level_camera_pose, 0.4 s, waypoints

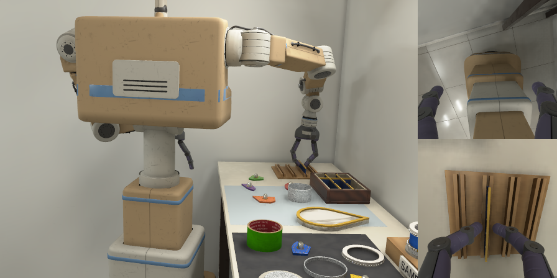R 371 420 1632, -10 100 0, -100 -10 -2, 14, tips 0 -15 146, 0 15 146. L -129 426 1593, 0 100 0, 98 0 -20, 126, tips 0 75 146, 0 -74 147. Base. Camera 463, 0 20 98, 100 -2 0
R593605658490600500400490498014t500500500i500500500 L468606648500600500598500480126t500500500i500500500 B500500500

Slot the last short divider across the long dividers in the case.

R593606658490600500400490498011t500503500i500498501
